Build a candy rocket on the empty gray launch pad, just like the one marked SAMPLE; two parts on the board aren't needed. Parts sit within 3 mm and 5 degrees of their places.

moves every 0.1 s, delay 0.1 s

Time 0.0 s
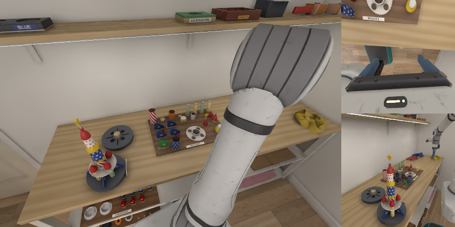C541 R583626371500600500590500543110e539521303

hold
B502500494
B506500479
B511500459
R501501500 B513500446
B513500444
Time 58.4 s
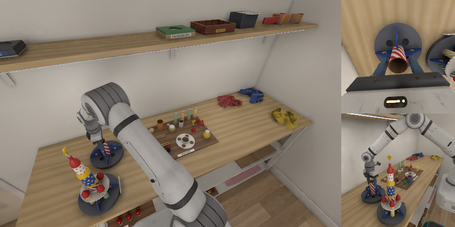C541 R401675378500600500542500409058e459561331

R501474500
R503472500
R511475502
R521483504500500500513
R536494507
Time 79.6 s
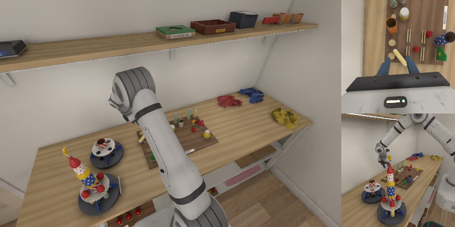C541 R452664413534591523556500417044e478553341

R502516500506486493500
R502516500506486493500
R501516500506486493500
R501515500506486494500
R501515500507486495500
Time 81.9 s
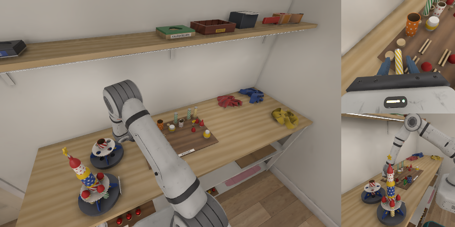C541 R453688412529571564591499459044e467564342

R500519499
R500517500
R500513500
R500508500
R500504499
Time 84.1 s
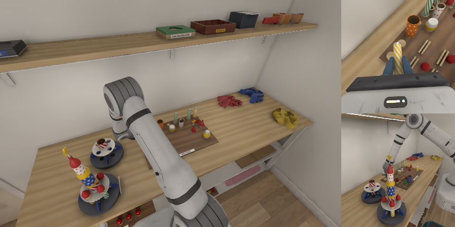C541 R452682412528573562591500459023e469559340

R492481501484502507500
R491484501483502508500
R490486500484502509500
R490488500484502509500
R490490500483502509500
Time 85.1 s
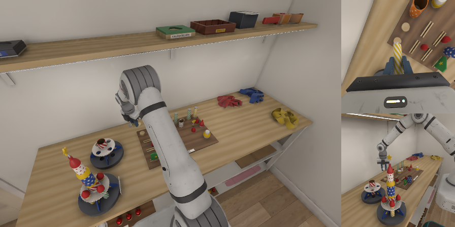C541 R443666412505599509587500451023e482554344

R490495500484502510500
R490496500484502510500
R490497500484503510500
R490497500484503510500
R490497500485502510500
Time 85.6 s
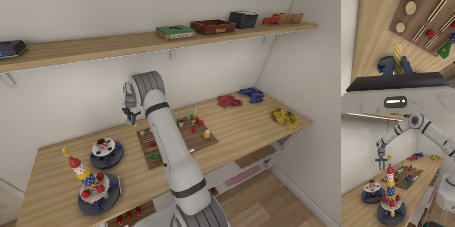C541 R437663412487597479585500448023e484562352

R490497501485502510500
R490498501485502511500
R490499501485502511500
R491501501486502510500
R492503501488502509500
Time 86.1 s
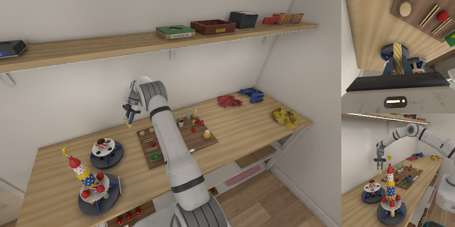C541 R432662412469583454583500445023e486576362

R494508500490502507500
R496514500493502505500
R498526500496501503500
R499536500
R500537500
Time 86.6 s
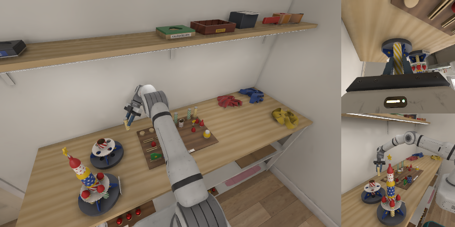C541 R429669413459571442582500442023e487591368

R500531500
R500522499
R500513500
R500505500
hold
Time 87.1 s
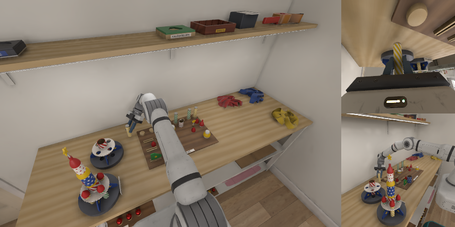C541 R429684413459571442582500442023e486601370

hold
hold
R500500500
hold
hold
hold
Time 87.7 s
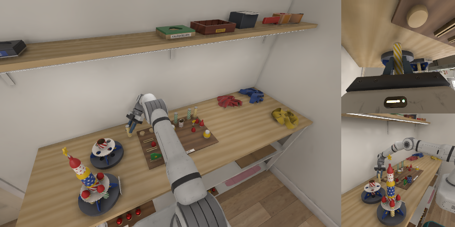C541 R429684413459571442582500442023e486601370

R501503500
R502507500
R502509500
R501508500
R501507500
R500507500
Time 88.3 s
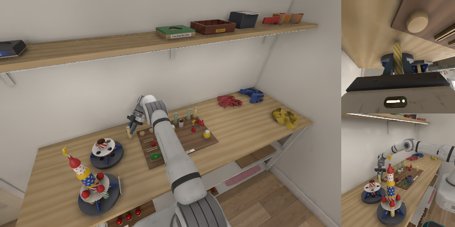C541 R429687413459571442582500442023e486603371

hold
hold
hold
R500500500500500500521
hold
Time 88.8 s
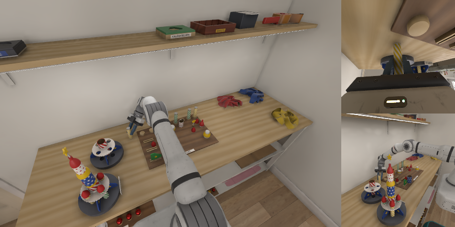C541 R429689413459571442582500442023e486605371

hold
hold
hold
hold
R500499499501500499500
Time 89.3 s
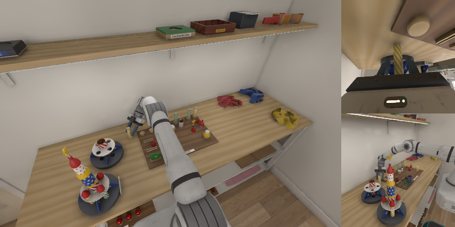C541 R429689413459571442582500442044e486605371

R500498499503500497500
R500497500506500496500
R500496500507500495500
R501496500508500494500
R500496499508500494500
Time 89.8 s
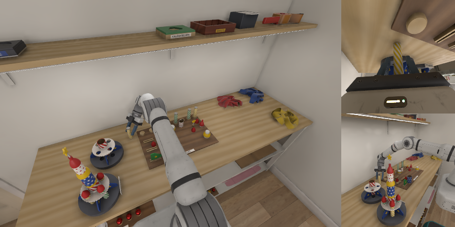C541 R429688413464578449582500442044e485599369

R500496499508500495500
R500496500508500494500
R500496501507500494500
R500496500507500494500
R500496500508500494500
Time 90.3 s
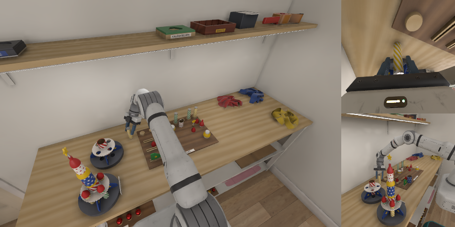C541 R429686413472588461582500442044e482588365

R500496500508500494500
R501496500508500494500
R500495500508500494500
R500495500508500494500
R500495500508500495500
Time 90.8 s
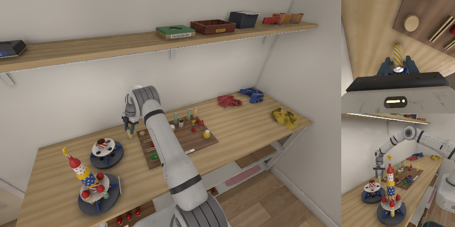C541 R429684413482595475581500442044e479579360

R501496500507500495500
R501495500507500494500
R501495500508500494500
R500495500508500494500
R500496500507500494500
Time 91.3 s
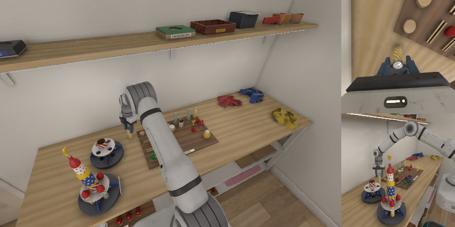C541 R430682413491599489581500442044e477573355

R500495500507500494500
R500496500507500495500
R500497500505500497500
R501498500
R501499500501500499500
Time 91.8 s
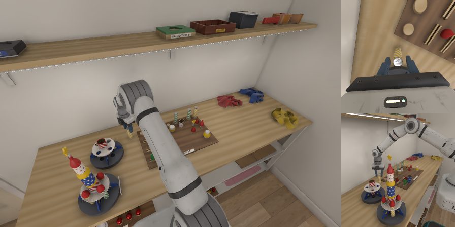C541 R430680413499600500581500442044e474569351

R500499500
hold
R500500500
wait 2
R500501500
R500503500500500500474
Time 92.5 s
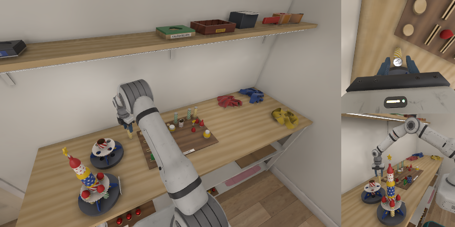C541 R430680413500600500581500442044e474568351

hold
hold
hold
hold
hold
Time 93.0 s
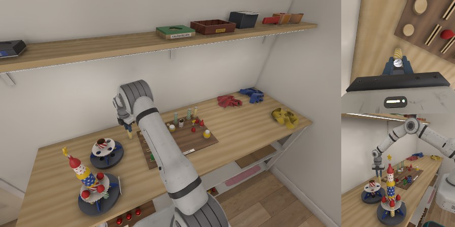C541 R430681413500600500581500442024e474569351

hold
hold
R499490499
R497480498500502500500
R492470493500508500500
R486467489500513500500
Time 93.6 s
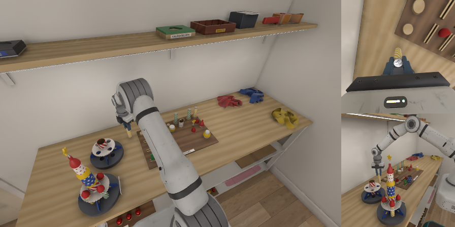C541 R429675413500600500580500440023e474567350

R482468486500517500500
R481473485500518500500
R481477485499519500500
R480478485500519500500
R480479485500519500500
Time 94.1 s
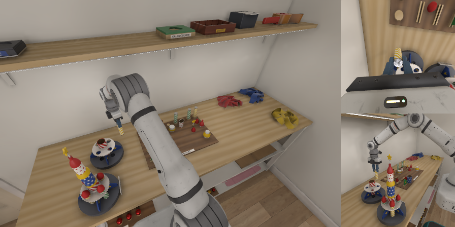C541 R419660405500600500556500417023e473559342

R480479484500518500500
R480480484500518500500
R481480485500519500500
R481480485500519500500
R481481485500519500500
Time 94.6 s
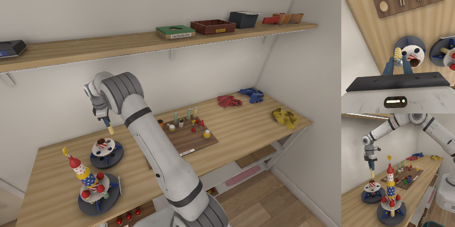C541 R409649396500600500525500403023e469555336

R480484484500519500500
R480485484500519500500
R480488485500518500500
R480491485500518500500
R482496486500517500500
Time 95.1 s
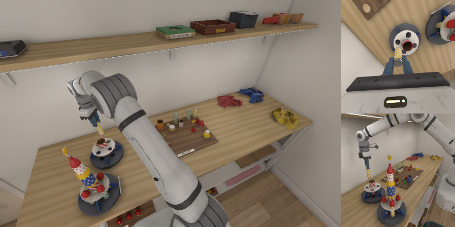C541 R398642388500600500490500400023e466554331

R484498487500515501500
R488499490500512501500
R491500493500509500500
R494510495500506500500
R496521497500504500500
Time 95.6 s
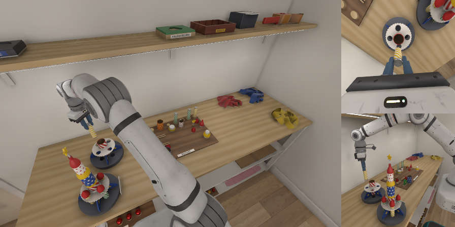C541 R391641382500600500468500405023e462555328

R498528499
R500529500
R501522500
R500513500
R500506500
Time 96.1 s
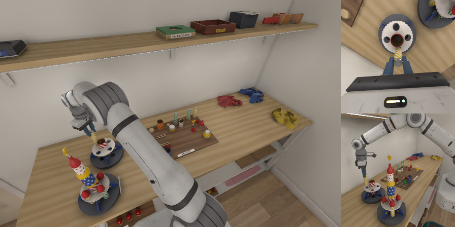C541 R391654382500600500465500406023e459560329

hold
hold
hold
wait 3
R500502499
R500506499
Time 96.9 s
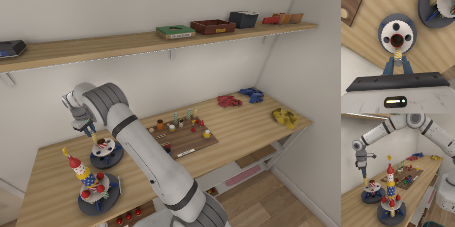C541 R391655382500600500465500406023e459560330

R500508499
R500508500
R500512500
R500517500
R500521500
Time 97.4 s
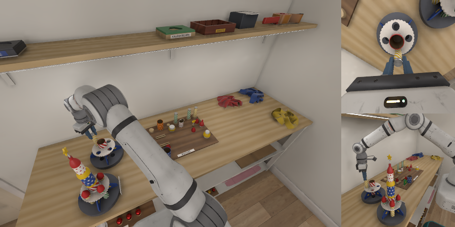C541 R391661382500600500465500406023e458562330

R500523500
R500523500
R501522499
R500517500
R500512500
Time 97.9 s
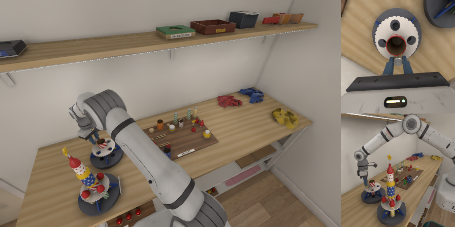C541 R391673381500600500465500406023e455568332

R500510500
R501509499
R501506499
hold
R500504500
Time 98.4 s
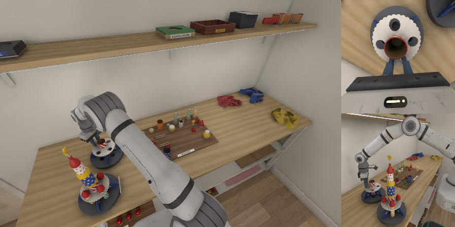C541 R390677382500600500465500406023e454570333

hold
R500503500
R500497500
R501490500
R501483499
R501479499
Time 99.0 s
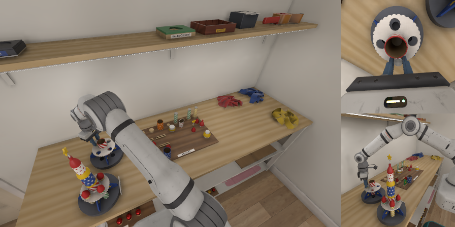C541 R391675382500600500465500406023e455569333

R500480500
R500480500
R500480500
R500480500
R500480500
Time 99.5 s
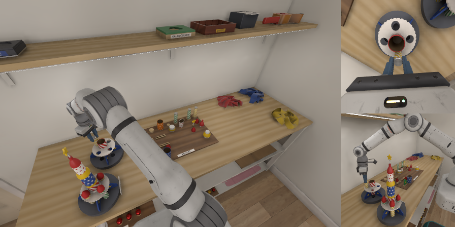C541 R391664382500600500465500406023e457564331

R500480500
R500482499
R500485500
R500493500
R500501500
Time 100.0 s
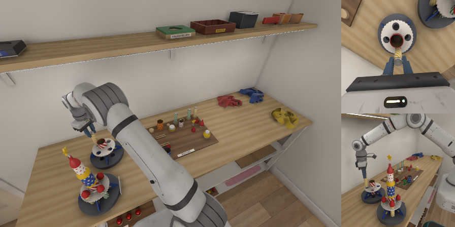C541 R391655382500600500465500406023e459560329

hold
hold
hold
hold
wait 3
R500503500
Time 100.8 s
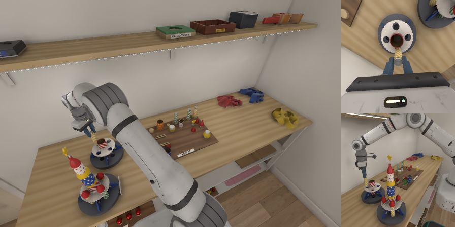C541 R391655382500600500465500406023e459560330

R500505500500500499500
R500507500
R500509500
R500514500
R500519500
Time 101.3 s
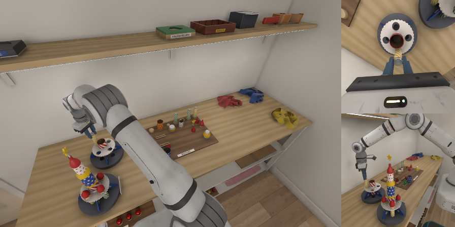C541 R391659382501600500465500406023e458562330

R500522500
R500522500
R500521500
R500520500
R500515500
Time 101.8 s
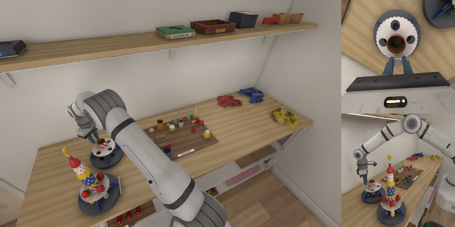C541 R391671382501600500465500406023e455567332

R501510500
R501508500
R500509500
R500506500
R500502500
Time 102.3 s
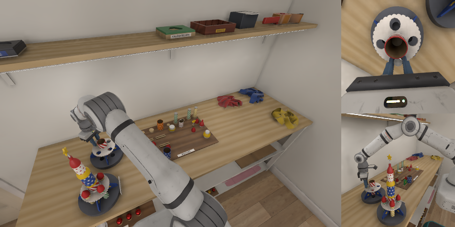C541 R391677382501600500465500406023e454570333

hold
hold
R500501500500500500515
hold
hold
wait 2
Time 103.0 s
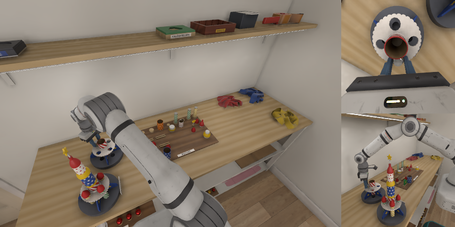C541 R391677382501600500465500406036e454571333

hold
R500494500
R500486500
R501477500
R503472501500499500500
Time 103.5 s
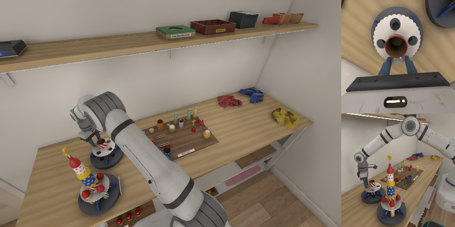C541 R391674382501600500465500406038e454569333

R511474505500497500500
R523480512500494500500
R535488518499490500506
R543494522499487500500
R548498525500486500500
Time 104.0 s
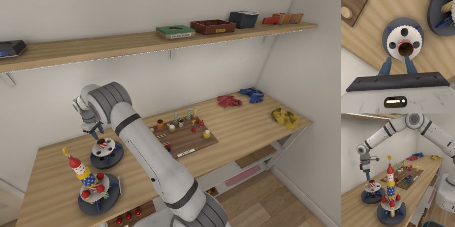C541 R400663387501600500474500403040e462561333

R549499525500486500500
R549499525500486500500
R549500525500486500500
R550499526500486500500
R550499526500485499500
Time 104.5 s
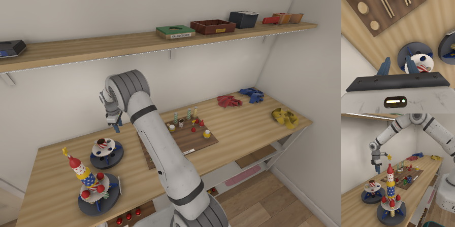C541 R425663401500600500500500400044e475555340

R549499525500485499500
R549499525500486500500
R549499525500486500500
R549499525500486500500
R549500525500486500500
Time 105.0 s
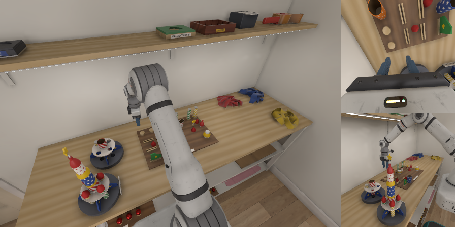C541 R451662415500600500526500404044e488553347

R549500525501485500500
R549499525501485500500
R549499525500486500500
R549499526500486499500
R549500526500486499500
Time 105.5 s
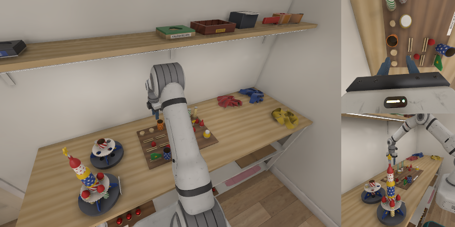C541 R477662429500600500551500414044e501555354

R549499525500486500500
R550499525500485500500
R549499525500485500500
R549500526500486500500
R549500526500486500500
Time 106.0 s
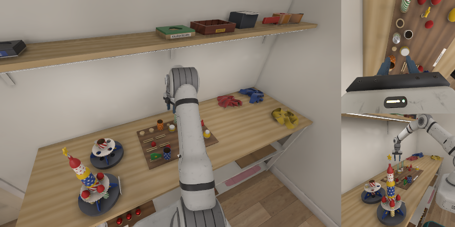C541 R504662444500600500572500431044e514562361

R549500525500486500500
R547500524501486500500
R544502523501487500500
R536508518500489499500
R525516512500493499500
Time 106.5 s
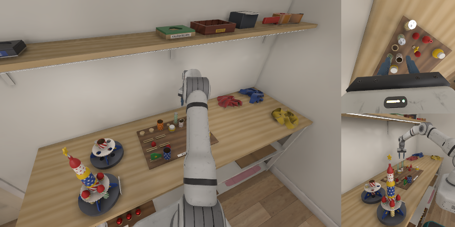C541 R529662458499600500587501452044e527575369

R514518507500496500500
R506514503
R502508501
R500503500
hold
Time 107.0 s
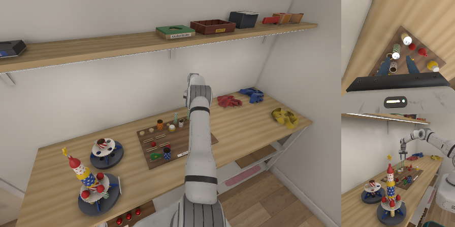C541 R536669462500600500591500458044e531584373

hold
hold
hold
R498506502
R496513504
R497519503
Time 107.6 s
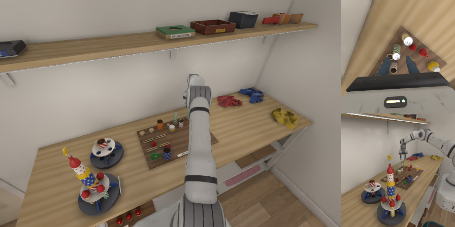C541 R535671462500600500591500458044e531585373

R499519502
R500515500
R500510500
R500505500
hold
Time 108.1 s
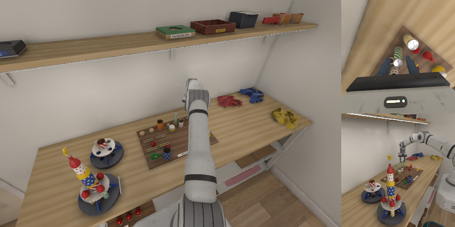C541 R535679463500600500591500458044e530591375

hold
R500499500500500500474
hold
hold
hold
hold
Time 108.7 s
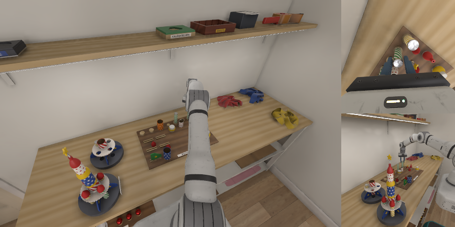C541 R535679463500600500591500458027e530591375

hold
hold
hold
R500492499
R500483499
R498471498
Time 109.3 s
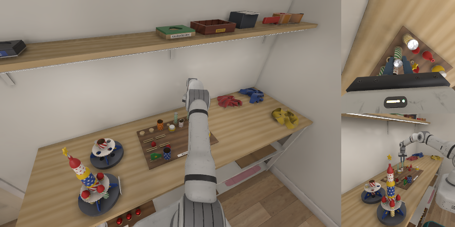C541 R535677463500600500591500458023e530590375

R495464497
R486459491
R478457485500499500500
R470460480
R465466477
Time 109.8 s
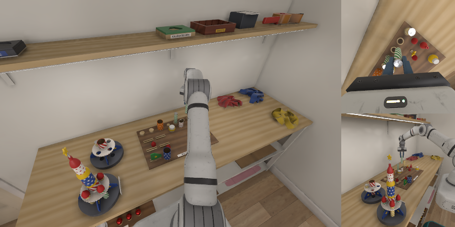C541 R528657458500600500591500459023e527575369

R460475474
R457482472500499500500
R456488470
R455492470
R455495470
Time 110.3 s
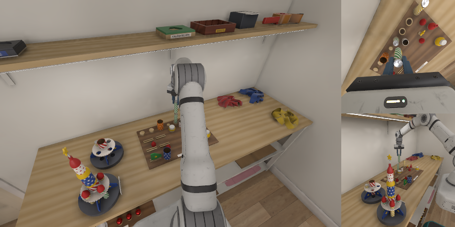C541 R506647443500600501591500460023e517556357

R455496470499499500500
R455497470
R455497470
R455497470500499501500
R455496470
